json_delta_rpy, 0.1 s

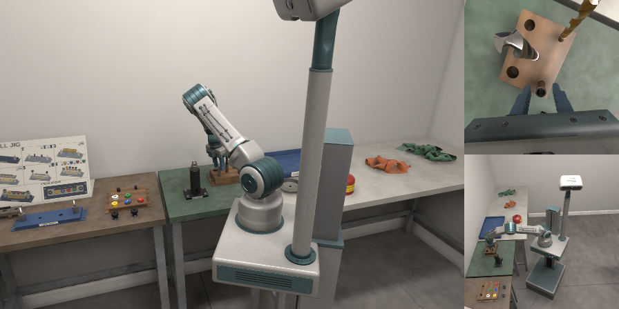R 326 -526 99, -9 -15 -98, -84 55 0, 38. Base. Camera -27 914 801, 18 -90 -39, -98 -20 1

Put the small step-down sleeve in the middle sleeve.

{"arm": {"grip": 0.00}}
